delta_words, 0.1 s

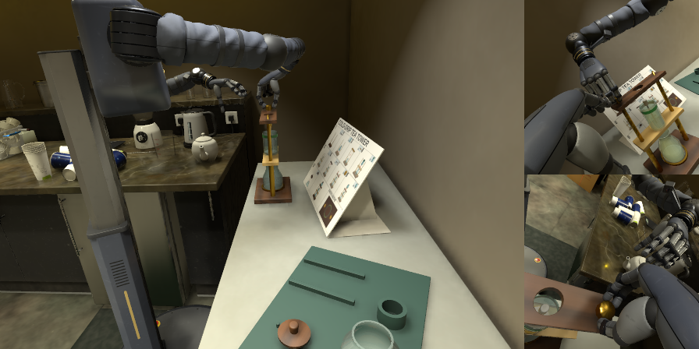R 12 200 1210, -1 100 0, -94 -1 34, 22, tips 15 27 125, 23 65 125, 6 63 125, -10 40 66, -21 39 59. L -140 193 1299, 39 83 -40, -74 54 39, 96, tips 15 12 123, 21 -106 124, 4 -106 125, -13 -107 122, -28 -104 102. Camera 1383, -3 37 93, 100 7 0

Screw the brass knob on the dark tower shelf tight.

R near 1 cw 1 close 18t501519494i499490497m500493497r500500497l500500498 L near 2 tipaway 0
